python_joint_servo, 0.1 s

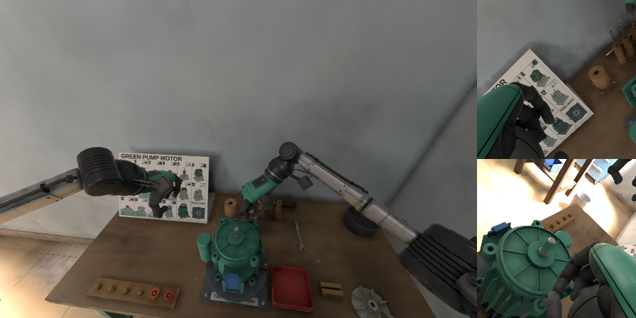R joints 59 21 -59 76 94 -87 -62, 440 -1 244, -12 -2 -99, -35 94 3, 1, tips 18 34 107, 19 55 108, 7 45 65, -10 42 58, -21 41 52. L joints 24 75 -25 137 53 -71 46, 401 231 318, 1 -1 -100, -99 15 -1, 21, tips 17 -22 106, 17 -72 107, 7 -43 74, -10 -40 66, -21 -39 60. Torso joints 375. Base. Camera 98 10 692, 82 9 -57, 11 -99 0
right.servo_j([1.030, 0.364, -1.033, 1.325, 1.641, -1.519, -1.086])
right.gripper.move(0.001)
right.move_thumb(0.018, 0.034, 0.107)
right.move_index(0.019, 0.055, 0.108)
right.move_middle(0.007, 0.045, 0.065)
right.move_ring(-0.010, 0.042, 0.058)
right.move_little(-0.021, 0.041, 0.052)
left.servo_j([0.411, 1.310, -0.439, 2.383, 0.926, -1.242, 0.798])
left.gripper.move(0.021)
left.move_thumb(0.017, -0.022, 0.106)
left.move_index(0.017, -0.072, 0.107)
left.move_middle(0.007, -0.043, 0.074)
left.move_ring(-0.010, -0.040, 0.066)
left.move_little(-0.021, -0.039, 0.060)
torso.move(0.375)
base.move(0.000, 0.000, 0.000)

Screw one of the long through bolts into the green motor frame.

right.servo_j([1.022, 0.364, -1.030, 1.320, 1.643, -1.513, -1.097])
right.gripper.move(0.000)
right.move_thumb(0.019, 0.039, 0.105)
right.move_index(0.020, 0.050, 0.105)
right.move_middle(0.007, 0.045, 0.064)
left.move_middle(0.007, -0.044, 0.073)
left.move_ring(-0.010, -0.040, 0.065)
left.move_little(-0.021, -0.040, 0.059)
